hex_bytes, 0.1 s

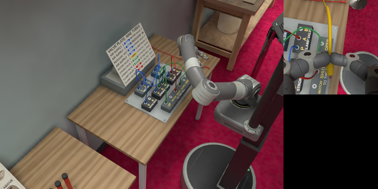R 330 1167 1393, 27 83 50, 89 -2 -45, 0, tips 0 -12 159, 30 102 174, 0 8 162, -30 94 176. Base. Camera 2344, 0 74 67, 100 0 0

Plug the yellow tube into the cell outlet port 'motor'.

6BA7998097B984D85EFF2800800800800800800800800800800800800800800800
